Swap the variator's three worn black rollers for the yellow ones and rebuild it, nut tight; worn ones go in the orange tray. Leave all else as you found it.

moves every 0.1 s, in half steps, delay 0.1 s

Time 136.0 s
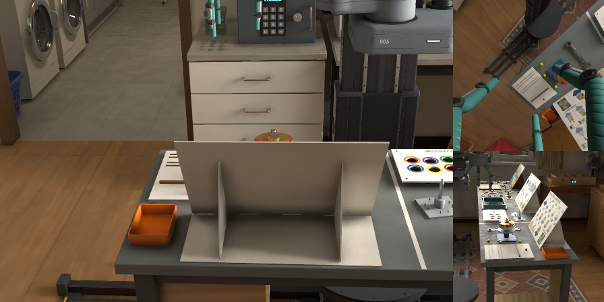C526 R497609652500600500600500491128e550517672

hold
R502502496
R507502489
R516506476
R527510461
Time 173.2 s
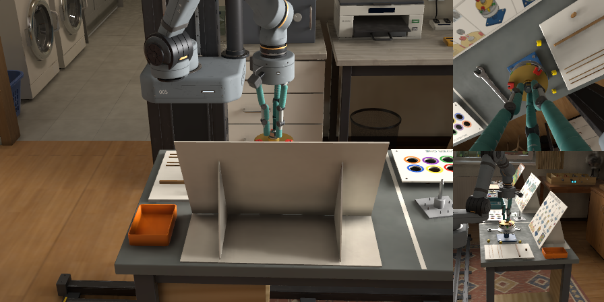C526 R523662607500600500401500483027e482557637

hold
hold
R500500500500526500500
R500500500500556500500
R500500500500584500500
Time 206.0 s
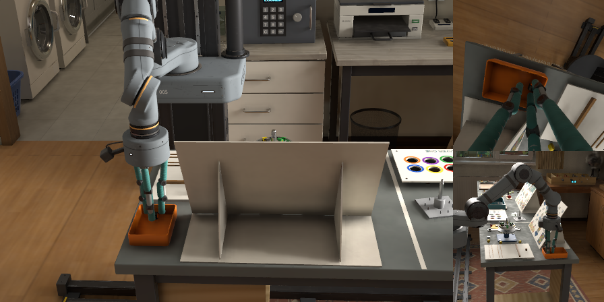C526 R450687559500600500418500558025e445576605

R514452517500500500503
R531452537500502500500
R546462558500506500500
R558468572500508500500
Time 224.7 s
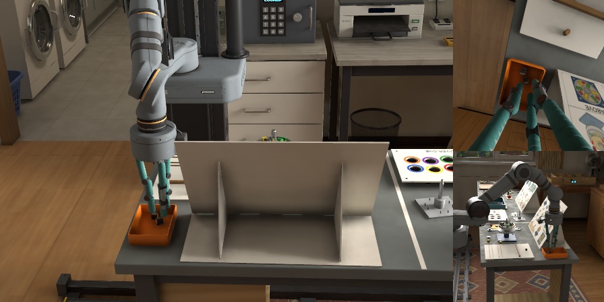C526 R456680556500600500558500581028e450572607

R544470580503516500500
R546474589504520499500
R551476591506522498500e513462559
R554474588506524498500
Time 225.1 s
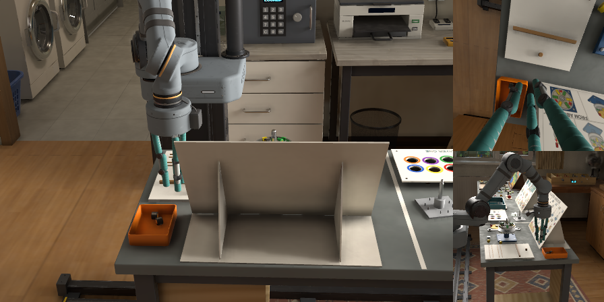C526 R465674574501600501568499573028e454562620

R557468583507526499500
R563464578507526499500
R568464574507528499500
R568462574507528499500
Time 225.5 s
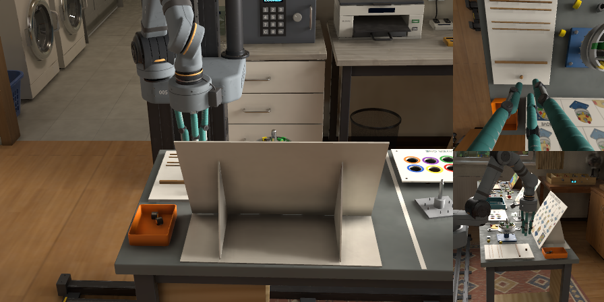C526 R478666591502600503581497558028e459555633

R566462572508528501500
R566464572508526501500
R560468565507524499500
R549474555504520499500
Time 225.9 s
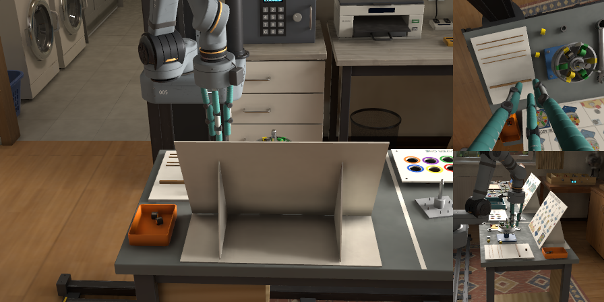C526 R493658607503600507591495541028e463551644

R536490540504516499500
R527508529506512500500
R516534516506512500500
R505558503503514500500
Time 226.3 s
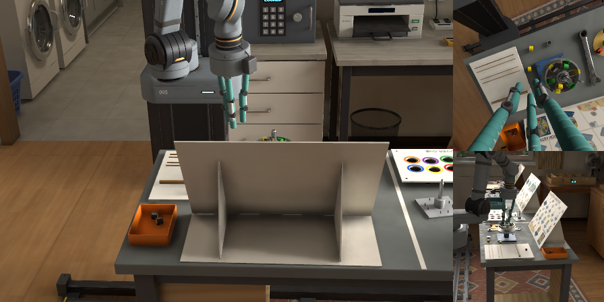C526 R500657615503600509595494529028e466551645

R502576499503514500500
R500582500503514500500
R500574500502512499500
R499562498499508498500
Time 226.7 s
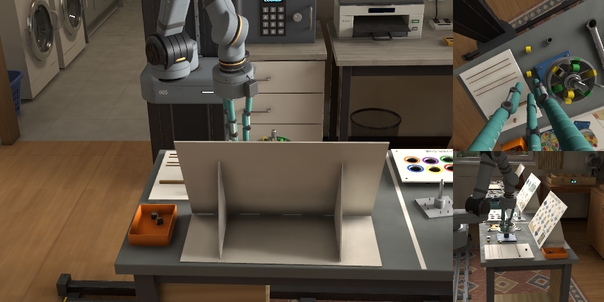C526 R500674615503599512598495519028e474556635

R499542498499504498500
R500526500
R500512500
hold
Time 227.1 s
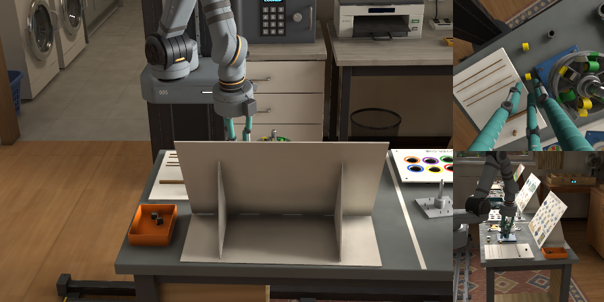C526 R500682615504599512599494516028e477558631

R500498500500500500500
hold
hold
hold
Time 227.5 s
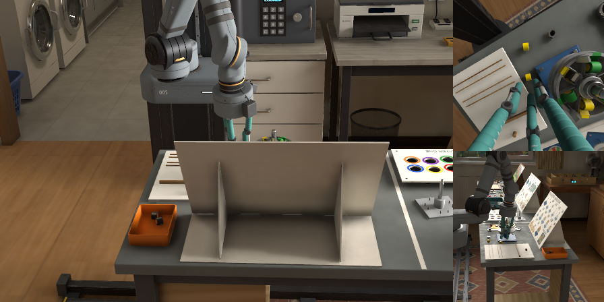C526 R500682615504599512599494516028e477558630

R503504500
R504508505
R506514508
R505518506
R504518505
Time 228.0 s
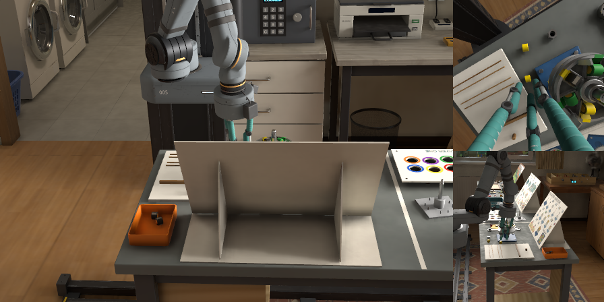C526 R501684616504599512599494516028e479559630

R501516504
R500514503
R500514500
R501514502
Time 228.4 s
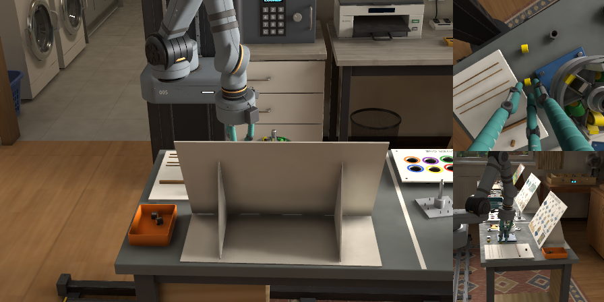C526 R501688617504599512599494516028e482562627

R501510502
hold
R500502500
hold
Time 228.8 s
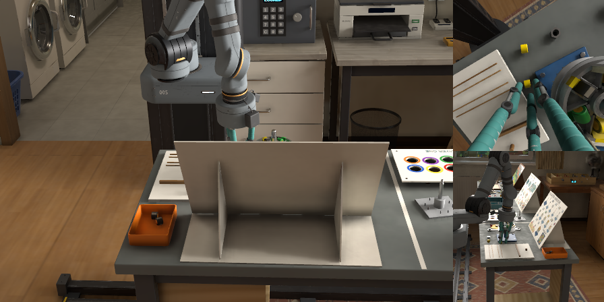C526 R502690617504599512599494516028e483562626

hold
R500500500500502500485
hold
R500500500500500500500
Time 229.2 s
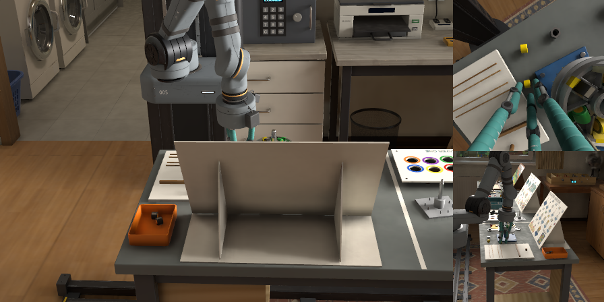C526 R502690617504599512599494515025e483562626

hold
hold
hold
R500500500500500500495
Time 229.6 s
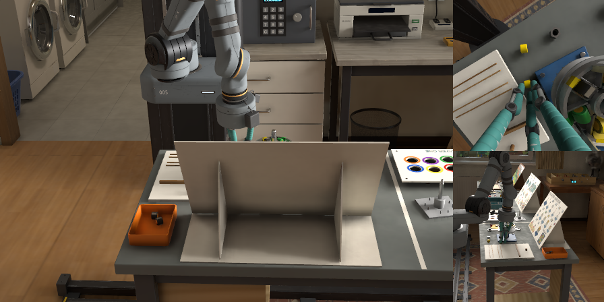C526 R502690617504599512599494515017e483562626

hold
hold
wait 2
R499490498
R497480497
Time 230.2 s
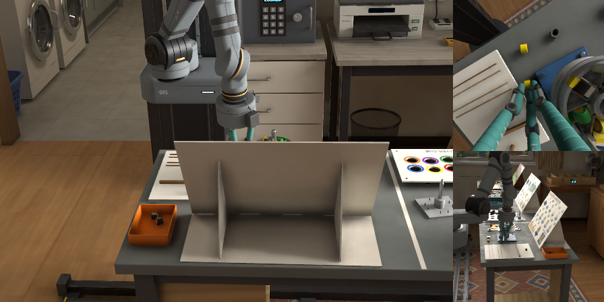C526 R502690617504599512599494515017e482562627

R497462497
R499444496500498500500
R499430496497482497500
R497422497495464491500
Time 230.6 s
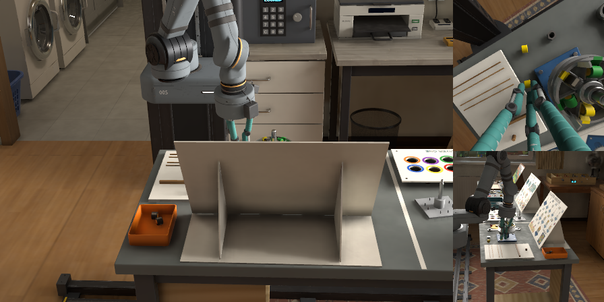C526 R501680616505599511598493518017e475556634

R499416498493446485500
R502416499490432482500
R509422498487424482500
R517430496486422483500
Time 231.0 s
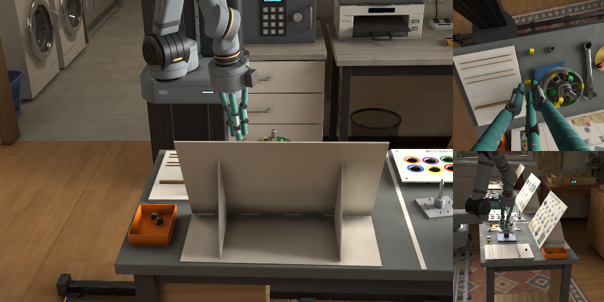C526 R501662616512599507580486558017e461551647

R533448490481424484500
R552466485481424484500
R567484480479424484500
R572496476477426485500
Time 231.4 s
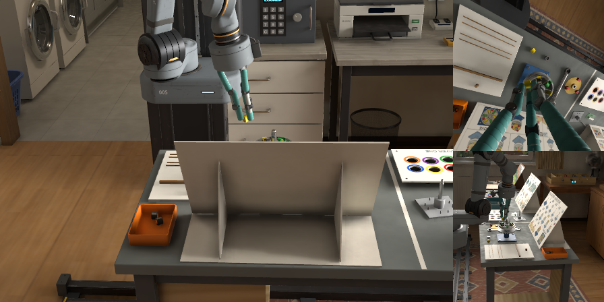C526 R510652613521598503533490594017e460551648

R574498476474428485500
R573502478473432486500
R565516481474440488500
R554532483481452490500
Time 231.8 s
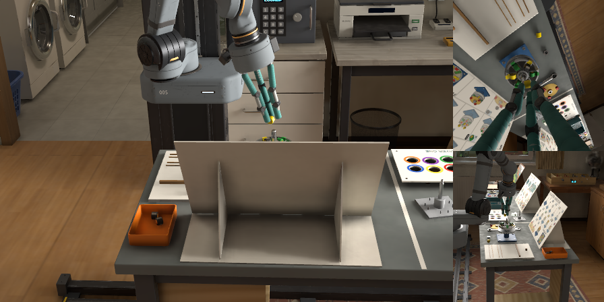C526 R524652609529596499486505599017e465552644

R534546487486470493500
R515552493492484496500
R503540500
R498526501
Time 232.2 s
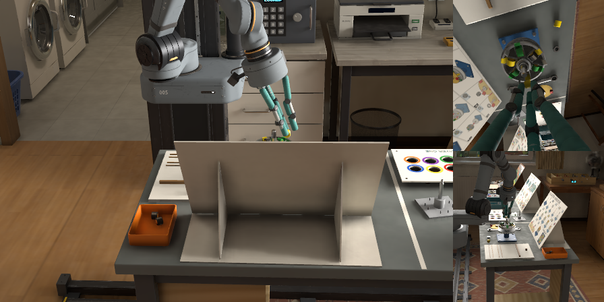C526 R532662606533594497461517591017e472556638

hold
R499504498
hold
R500500500
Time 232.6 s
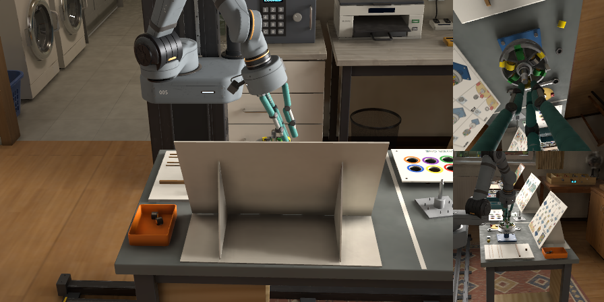C526 R532665606534594497461517591017e472557638

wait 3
R500502500
R500504500
R500506500
R500508500
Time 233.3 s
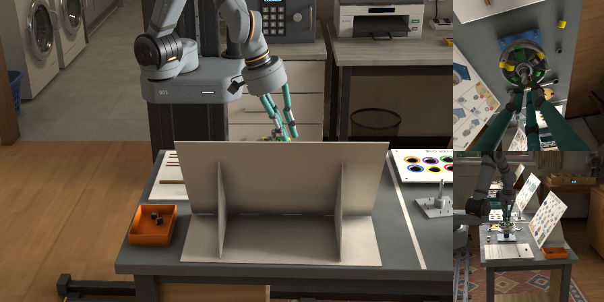C526 R532665606534594497461517591017e473557637

R501508502
R501510502
R500510500
R499510498
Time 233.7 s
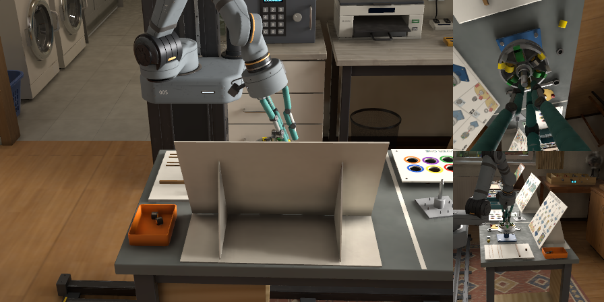C526 R532667606534594497461517591017e474558637

hold
R500504500
hold
R500500500
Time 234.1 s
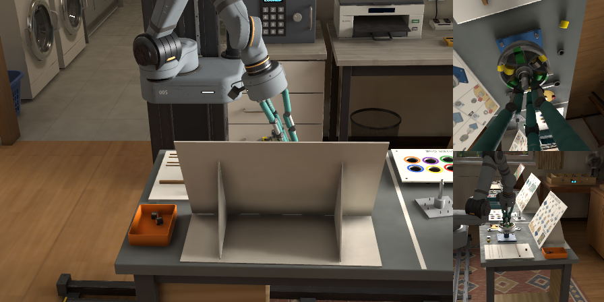C526 R532668606534594497461517591017e474558636

hold
hold
R500500500499500498510
R500500500499500498507
hold
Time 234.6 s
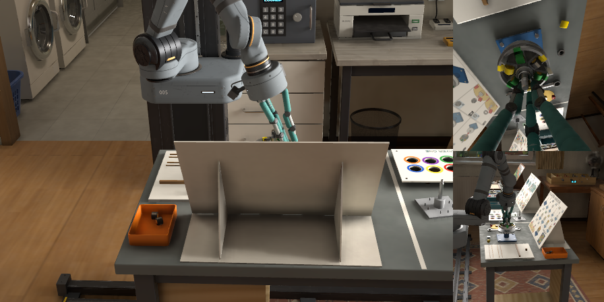C526 R532668606534594496462518591019e473558636

hold
hold
hold
hold
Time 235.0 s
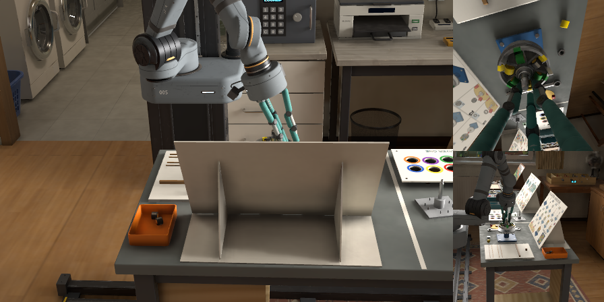C526 R532668606534594496462518591024e473558636

hold
R500492500
R500482500
R500466500504504502500
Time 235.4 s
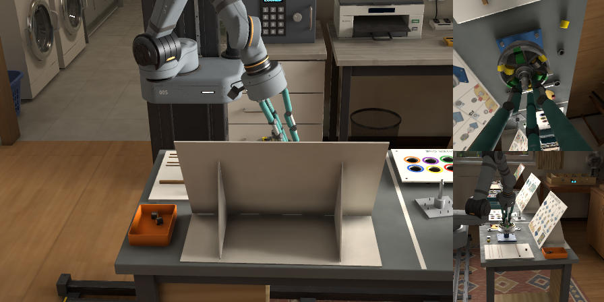C526 R532667606534594496461518591024e473557637

R498456501508514504500
R498458501518534509500
R497464503527554514500
R495468504531566518500
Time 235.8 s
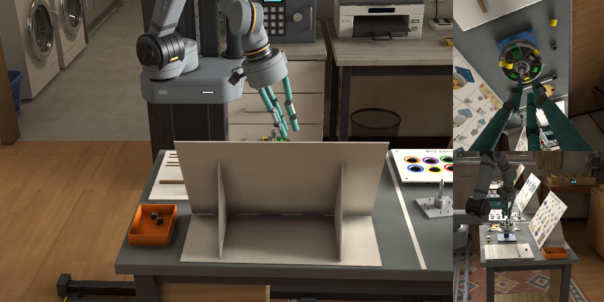C526 R531658606530595500478507597024e473555639

R491472505531570521500
R486478509528572524500
R482482513528574526500
R480488514525574526500
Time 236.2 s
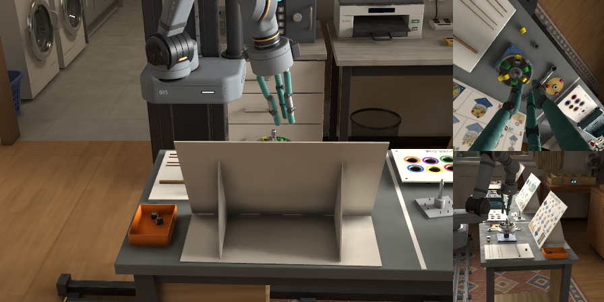C526 R529653608519598508524488596024e476555639

R479496515522574529500
R477500517519574531500
R477506517514572532500
R479514515513572534500
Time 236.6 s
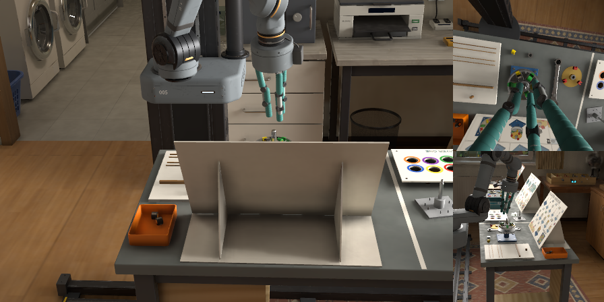C526 R524651611503598519580486559024e483556636

R480520514511570535500
R485526510508568535500
R490532506506562535500
R493540504503544526500
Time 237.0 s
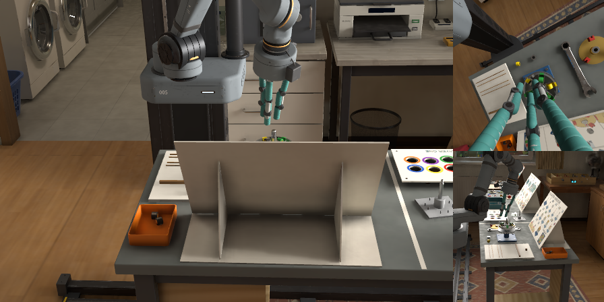C526 R520656614490595528599507510024e491560631

R498542501500524513500
R498534501500510506500
R498522501
R500512500
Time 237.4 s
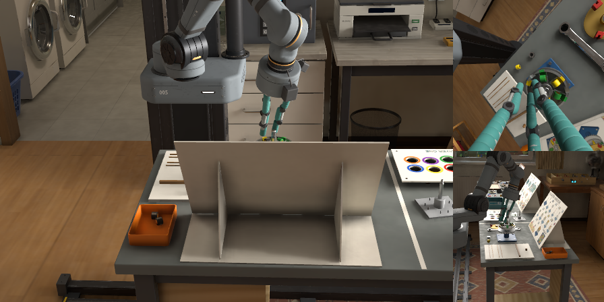C526 R520663614486594532598517493024e495563628

hold
hold
hold
hold
hold
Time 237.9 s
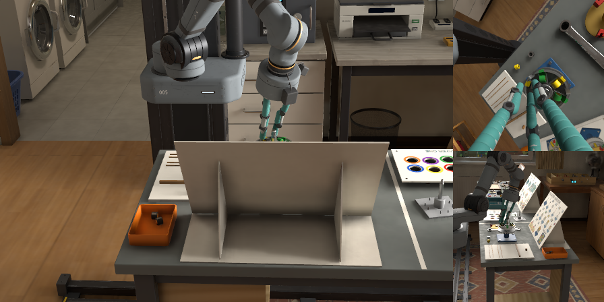C526 R520665614486594531598517494024e495563627

R502502499
R502506499
R500510500
R500510503
R501510502
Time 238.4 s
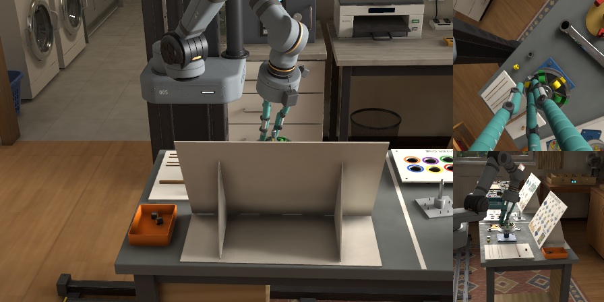C526 R520667615486594531598517494024e496564627

R500510500
hold
R500504500
R500502500
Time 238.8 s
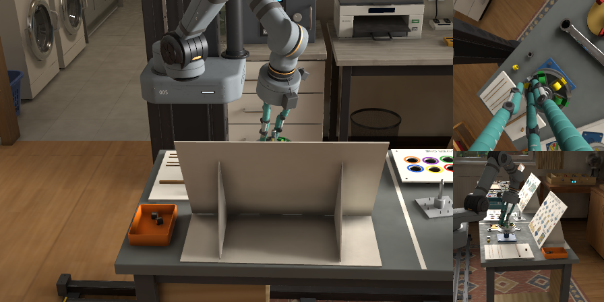C526 R520668615486594531598517494024e496565626

R500500500500500500490
hold
hold
hold
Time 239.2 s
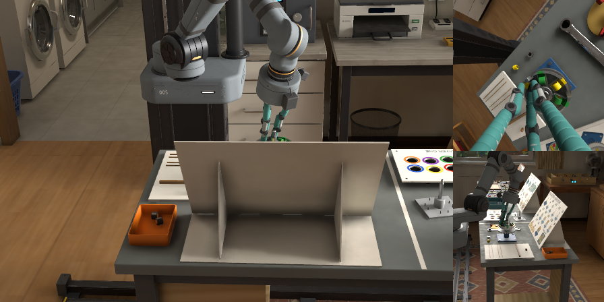C526 R520668615486594531598517494018e496565626

hold
R500500500500500500495
hold
hold
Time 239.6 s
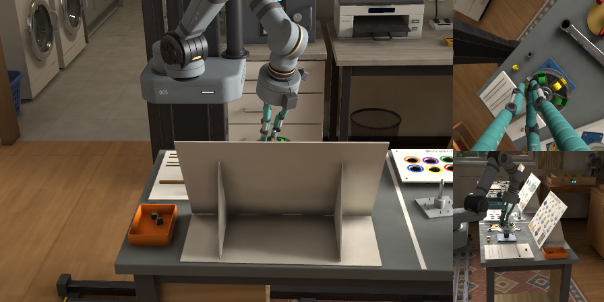C526 R520668615486594531598517494017e496565626

R500492500
R500480500
R500460500
R496444498497500500500
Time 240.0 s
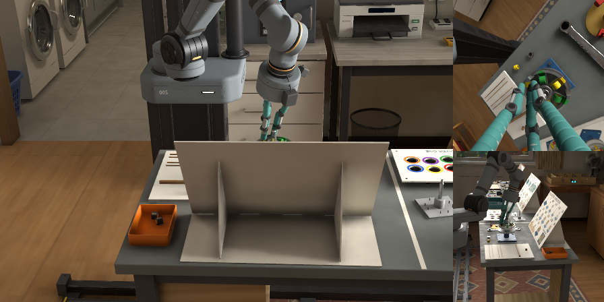C526 R520663615486594531598517494017e495563628

R484440490
R469446479497500500500
R448466463496500498500
R429488450495500497500
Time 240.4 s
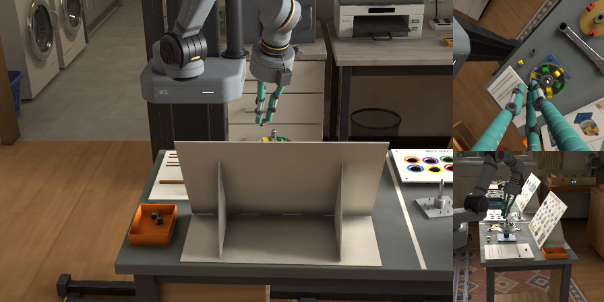C526 R515653611487595528599515493017e490559631

R417502442493500495500
R413512440492500496500
R417526442490500498500
R421538444487500498500
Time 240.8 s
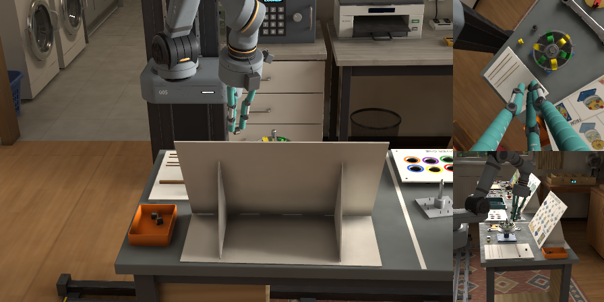C526 R495655597491597522599511492017e475558628

R424544444486500496500
R424546444488500495500
R424546441488500495500
R424544438488500495500
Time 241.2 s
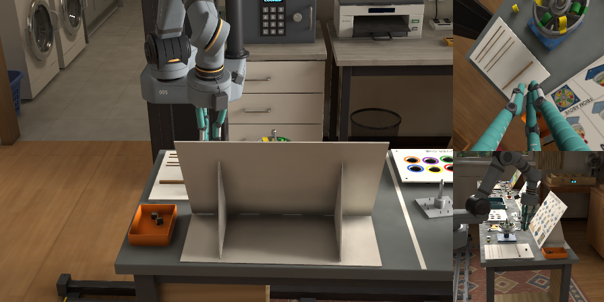C526 R478665585494599514599507491017e466560622

R429536432488500495500
R436528424488500495500
R438524417489500496500
R441520414489500496500
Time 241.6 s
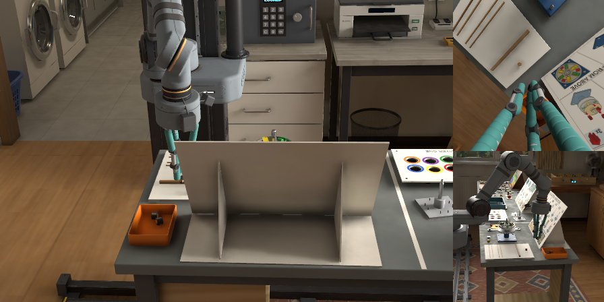C526 R465672571498600508600503491017e459564615

R443518417490500498500
R445516423490500498500
R456516435
R467516452494500500500
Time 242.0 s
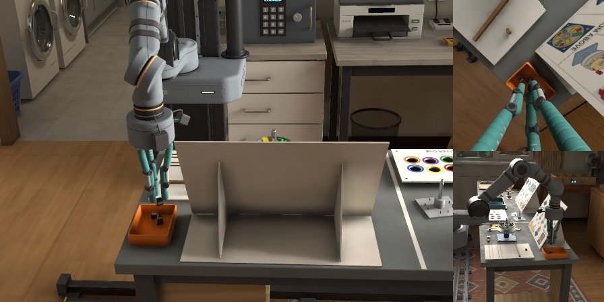C526 R452676554500600502600500491017e451572605

R484518472
R497518490
R502510499
hold
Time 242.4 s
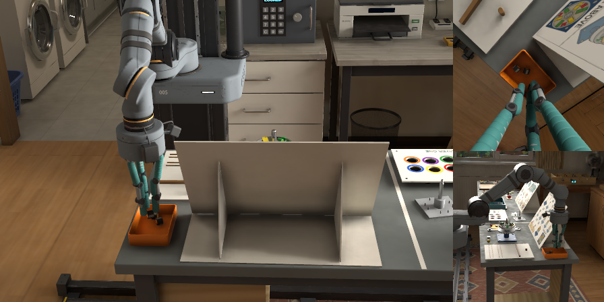C526 R449680549500600500600500491017e448578601

hold
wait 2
R501506502
R501512502
R503522500
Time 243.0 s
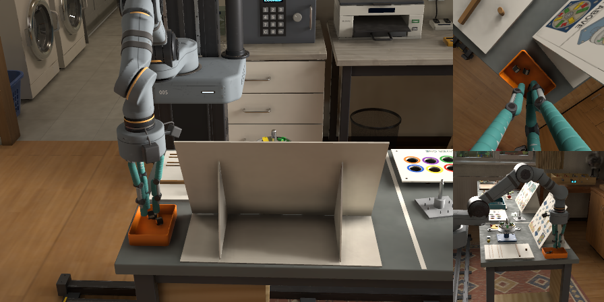C526 R449681549500600500600500491017e448578601

R503530500
R503532500499500498500
R502526499
R500518500
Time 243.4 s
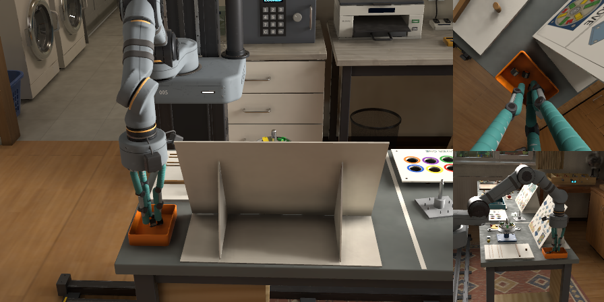C526 R450687549500600500600500491017e448581599

R500510500
hold
hold
hold
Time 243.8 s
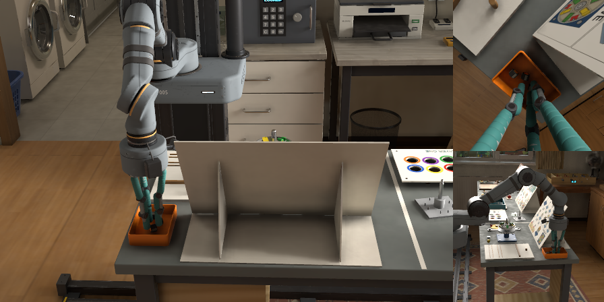C526 R450689549500600500600500491017e448581598

R500500500500500500510
R500500500500500500508
hold
hold
hold
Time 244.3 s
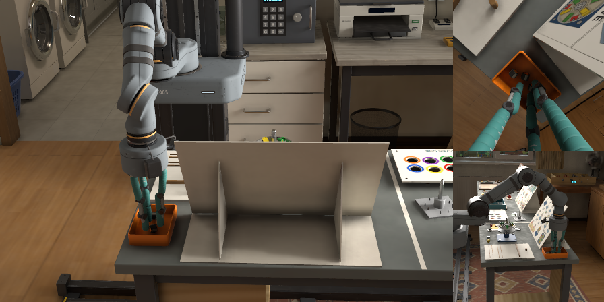C526 R450689549500600500600499491025e448581598

hold
R500492500
R501480502
R504466507
R510458518500500500503
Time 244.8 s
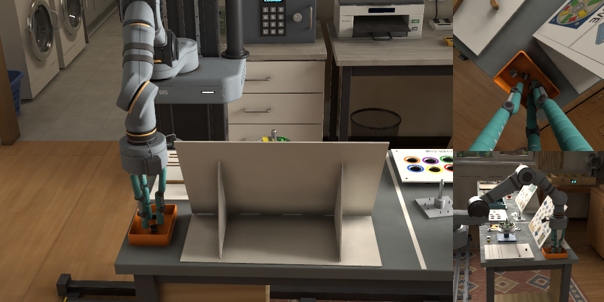C526 R450687549500600500600499491025e448580599

R521466540500504500500
R533480561501510502500
R543492576501514502500
R548498585502520499500
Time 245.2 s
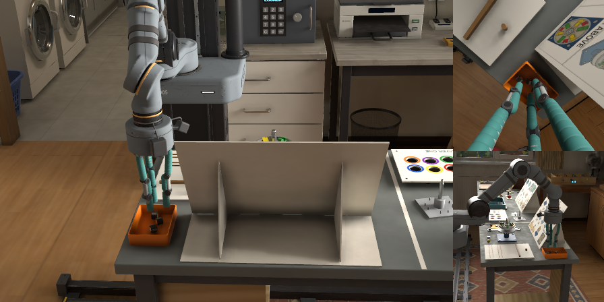C526 R455680560500600499599500486028e452569609

R551500588502524499500
R551500588503526500500
R554502588503528500500e527472545
R555502587503530500500
